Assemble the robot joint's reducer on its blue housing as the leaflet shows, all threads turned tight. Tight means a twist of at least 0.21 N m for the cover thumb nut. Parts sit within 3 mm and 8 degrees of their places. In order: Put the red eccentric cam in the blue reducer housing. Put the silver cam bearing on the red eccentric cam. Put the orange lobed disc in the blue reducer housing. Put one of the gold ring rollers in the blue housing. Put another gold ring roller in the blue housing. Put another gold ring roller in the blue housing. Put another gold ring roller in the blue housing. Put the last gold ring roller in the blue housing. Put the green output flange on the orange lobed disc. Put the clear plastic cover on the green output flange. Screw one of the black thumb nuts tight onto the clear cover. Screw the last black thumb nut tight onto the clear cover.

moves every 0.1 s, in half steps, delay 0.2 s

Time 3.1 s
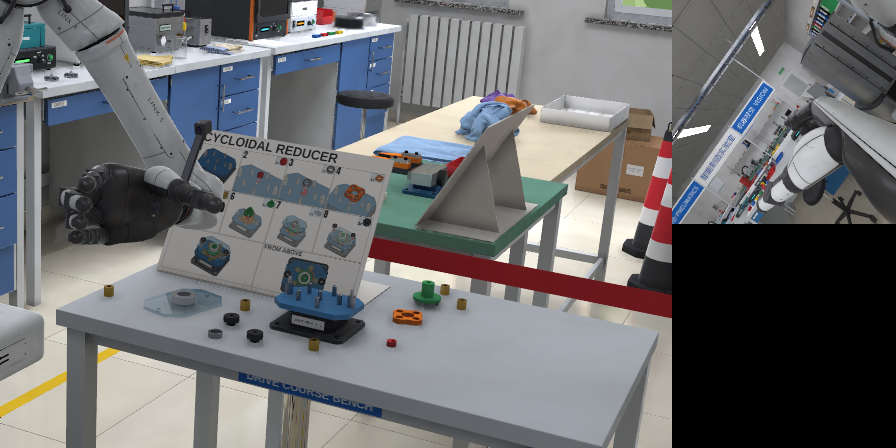C516 R446586590538486409408486463136t521485675i530648677m506649678r482650673l460647646e393522642

hold
B501496500
B502487500
R502500501 B504474500
B506461500
B508451501
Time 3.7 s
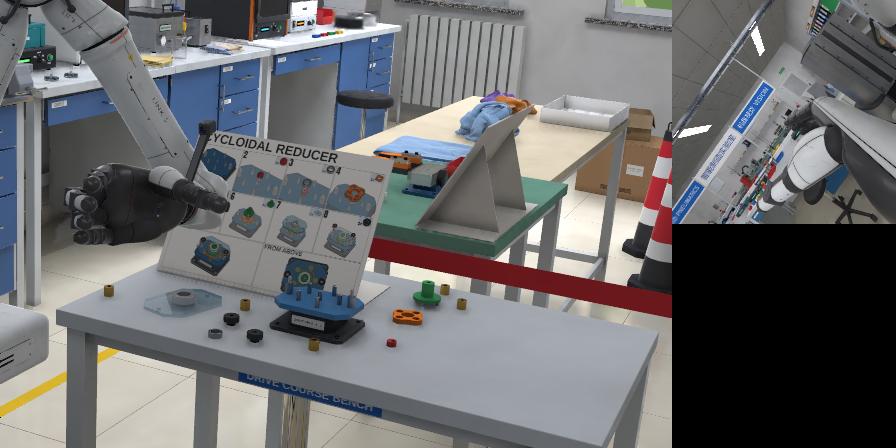C516 R449586590539486409408486463136t521485675i530648677m506649678r482650673l460647646e395522641

B510444501
R502500499 B511440500
B510440500
B509442501
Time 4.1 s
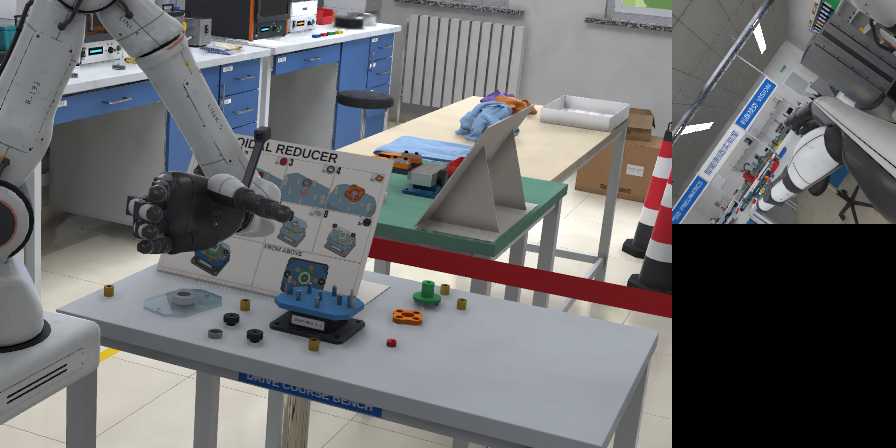C516 R472586584539486409408486463136t521485675i530648677m506649678r482650673l460647646e415522636

B509446501
B508455500
B506464500
B504476500
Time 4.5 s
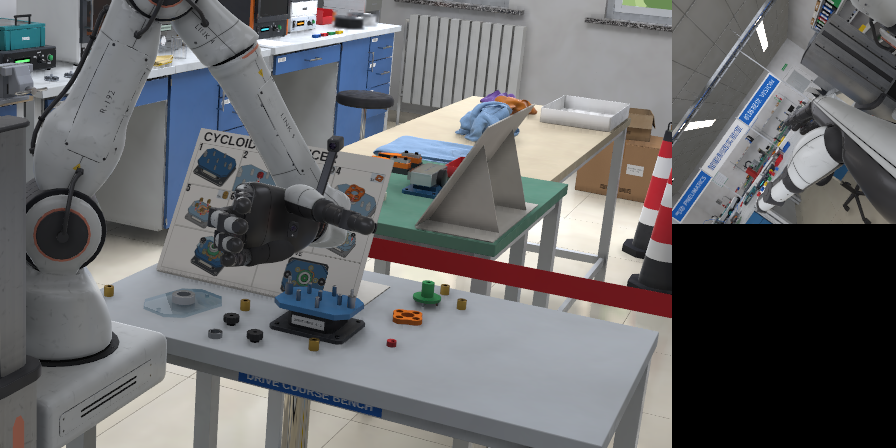C516 R497586578539486409408486463136t521484675i530648677m506649678r482650673l460647646e440522630

B502489500
hold
hold
hold
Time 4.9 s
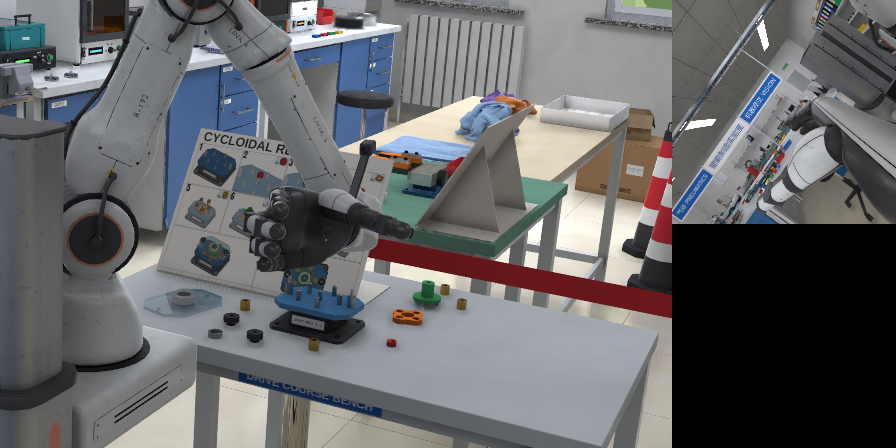C516 R505586576538486409408486463136t521484675i530648677m506649678r482650673l460647646e451522627

hold
hold
Ri498500500m500482499r500493501l500499500
Ri495500500m500444486r500461498l502479508
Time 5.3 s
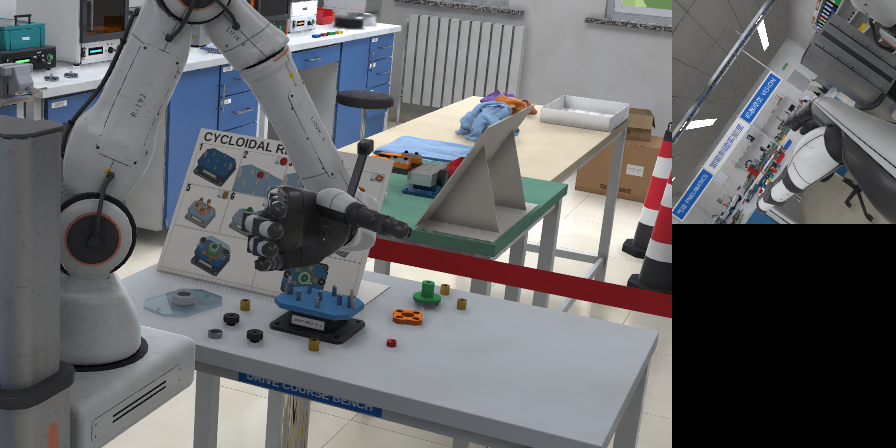C516 R505586576539486409408486463136t521484675i530648677m506649678r482650673l460647646e451522627

Ri493500499m502421452r502417467l507436502
Ri494500499m503437432r503419431l510413468
Rm503471446r503454427l507434435
Rr501489461l503475441
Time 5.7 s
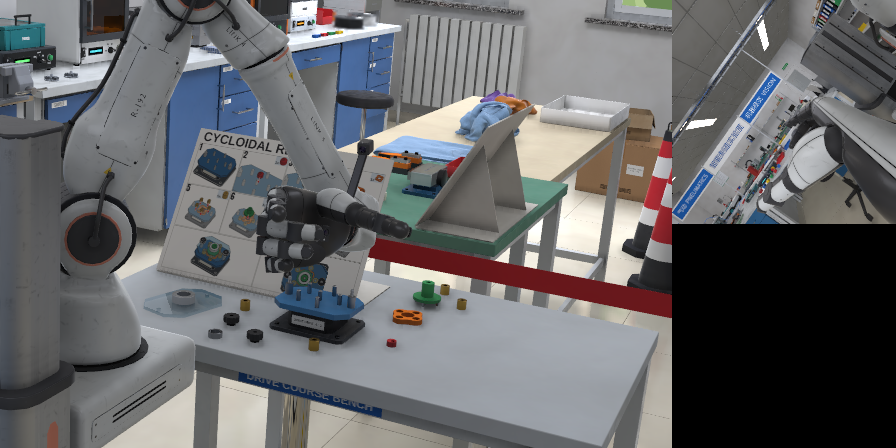C516 R505586576539486409408486463106t521485675i524648676m507577646r484582656l465600654e451522627

Rm500499493r501499491l500500469
Rr500500497l501500494
Rr500501495l501500497
Rr500501495
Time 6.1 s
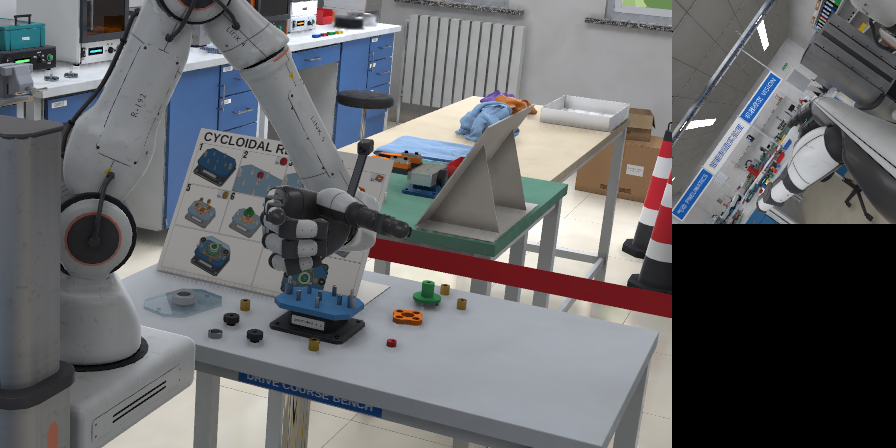C516 R505586576539486409408486463099t521484675i522648676m509562606r486556600l469555587e451522627

hold
R499500504t500503501i500490502
R503504518506500508500t500508501i500484502
R509508536514502516500t500511501i500482501
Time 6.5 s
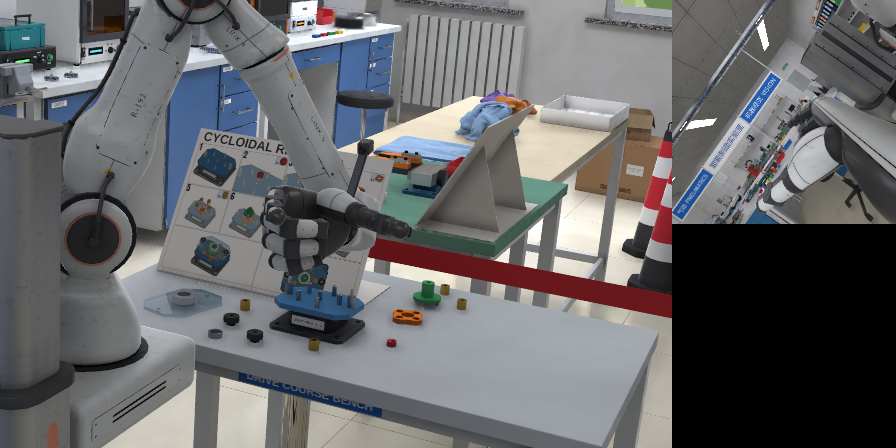C516 R505586576539486409408486463099t521484675i522648676m508562606r486557595l470555585e451522627

R513512549519502522500t500511500i500487500
R517518557522500525500t500512500i500487500
R520524562524498526500t500513500i500486500
R520526562522498525500t500513500i500487498
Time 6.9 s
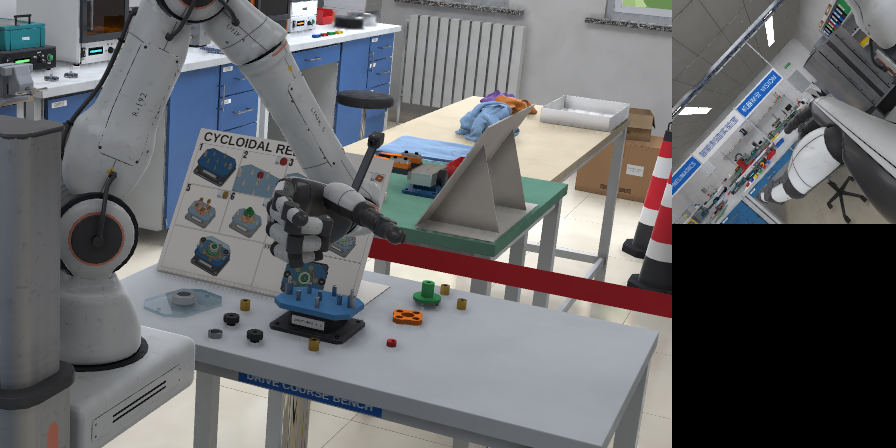C516 R507589585539502408410478462076t522497676i522627678m508562606r486557594l470555585e450522630

R518526561522496525500t500512500i500487489
R518528561522496525500t500512500i501487481
R518530561523494523500t500510497i502489482
R518530559523494523500t500510492i502490490
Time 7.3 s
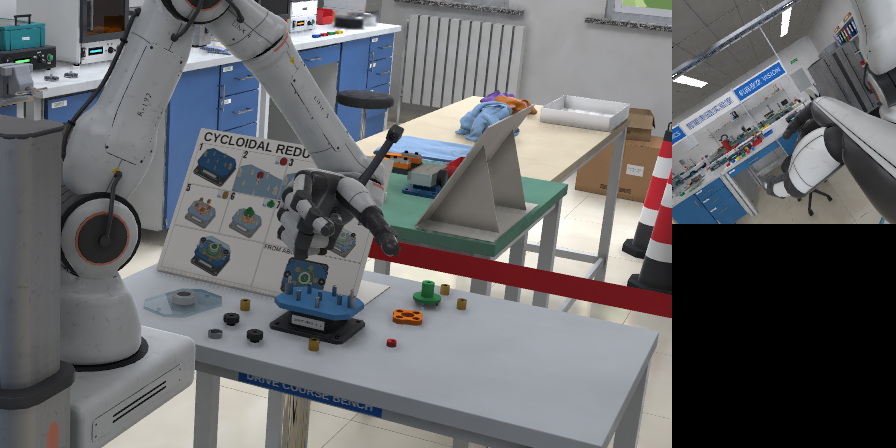C516 R511597599537525411416469456050t522513677i522607671m508562605r486557594l470555585e450523634

R516530559523492523500t500510484i501491497
R516530559521492521500t501510481i500496499
R516532559521492521500t502511486i500497500
R517532557521490521500t502511494i500498500
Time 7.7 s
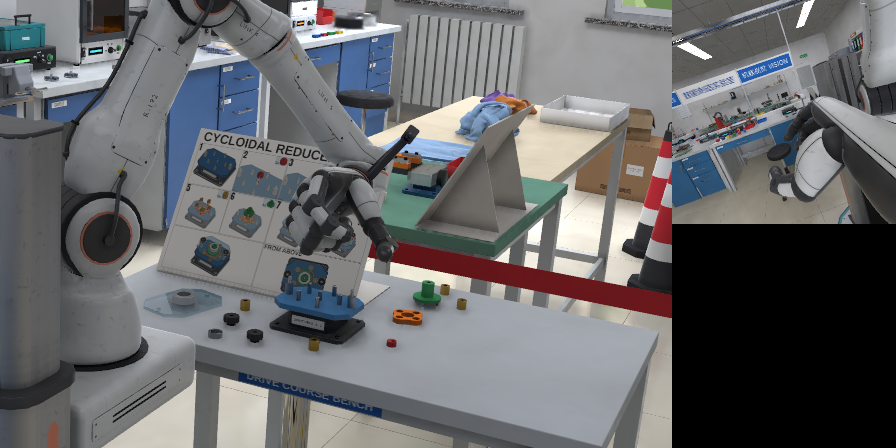C516 R515605613535545418424462447029t522528665i524595657m508562605r486557594l470555585e452524639

R516532559522490519500t499498503i500499499
R516532559522490519500t499498502i501496498m500500498r500500497l500501498
R517532557520488518500t500498499i500499500m500500501r500500499l500500499
R515532556520488518500t502507497m500500501
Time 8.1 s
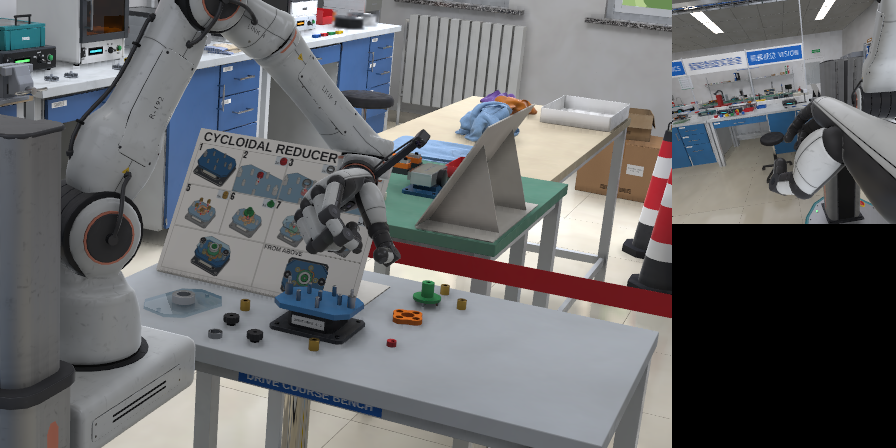C516 R519613627532561427433460438021t523535657i524594656m508562605r486557594l470555585e454527644

R515532558520488518500t501503497i500498500m500500501
R515534558522488517500t501504497i501495498m500500496r500501497l501501498
R515534558522488517500t500500499i500499500m500501500r500500501l500500501
R515532556520486516500t500503500i500498500m500501500r500500499l501500500
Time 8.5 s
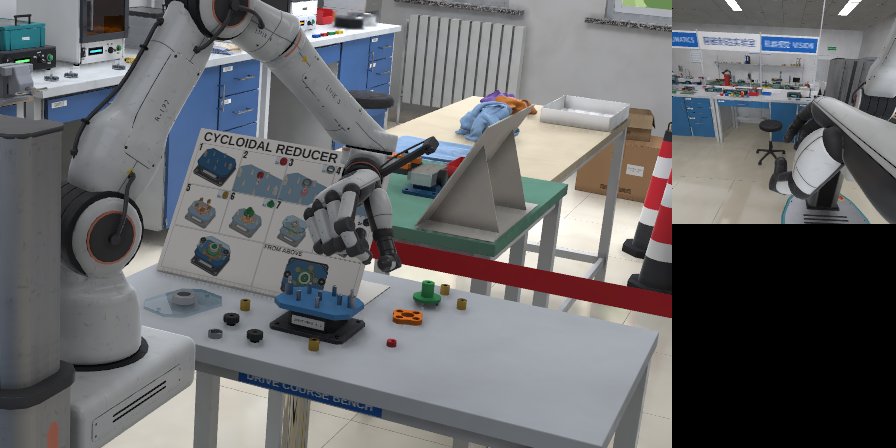C516 R522621640527574439444461427017t524538655i525592656m508561605r486557593l470555584e456529649

R517532557519486514500t500501501i499503501m500500503r500500502l500500502
R515534558521486514500t500502501
R515534558521486514500l500500501
R515532556519486514500
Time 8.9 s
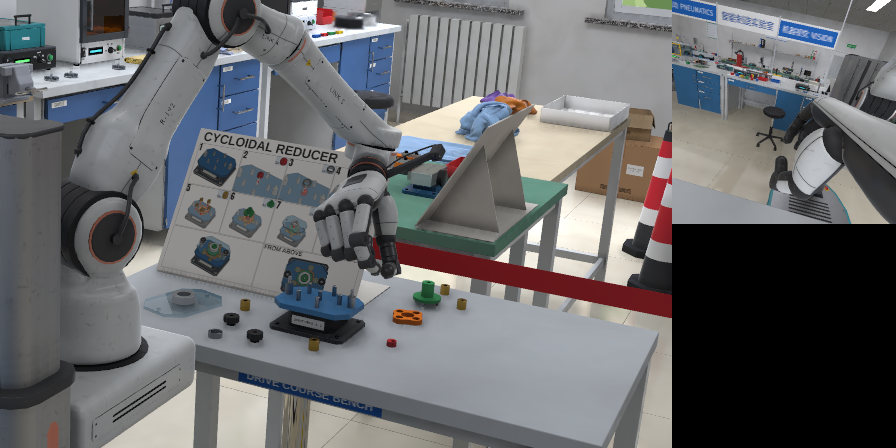C516 R525629654523585452455465418015t524540654i525591656m509562605r486557593l470556584e458532653

R513534556519484514500
R513534558521484514500
R515534558521484514500
R515534558521484514500
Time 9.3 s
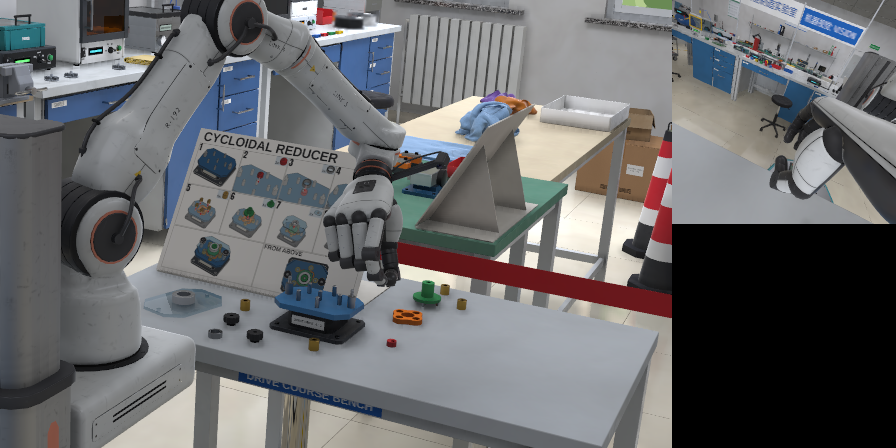C516 R528637666518591463466471411015t524541655i524593656m509561605r486557594l470556585e460536658

R513534558520484512500
R513534556520484512500
R513536558521484512500
R513536558522482510500
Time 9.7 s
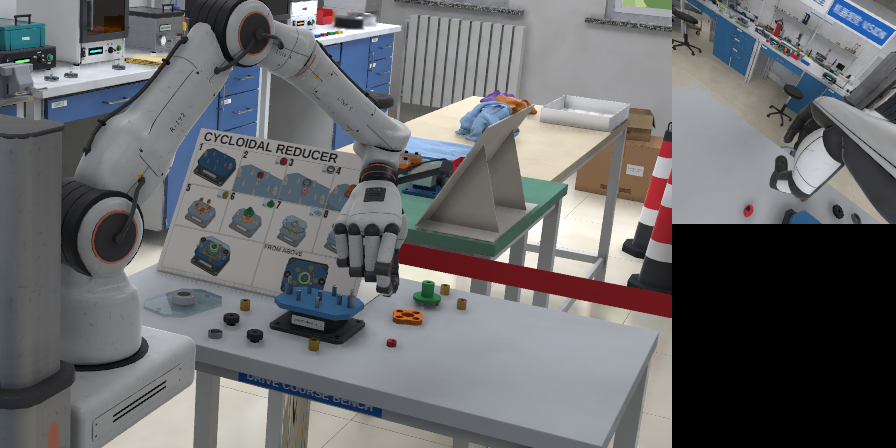C516 R531646682510597479481481404015t524541655i524593656m509561605r486557594l470556585e463540662

R511534555520482510500
R510532551518484509500
R508526538517488507500
R505518524513490506500
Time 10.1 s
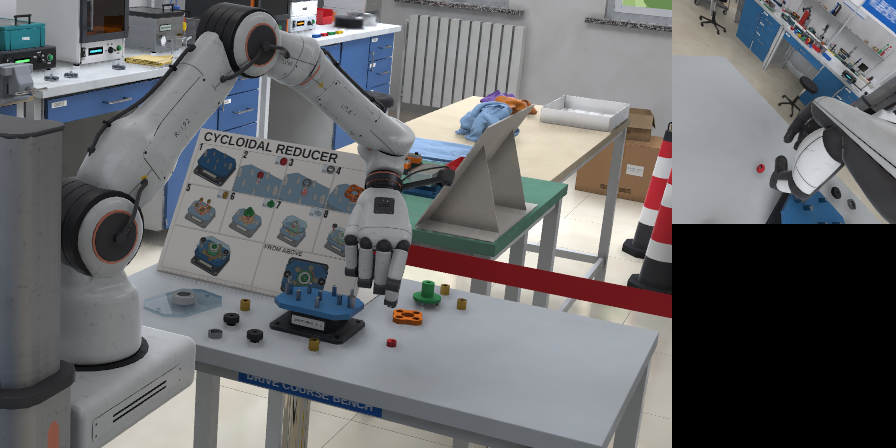C516 R533654696503600493494493400015t524541655i524593656m509561605r486557594l470556585e465544666

R504506509
hold
hold
R499500498
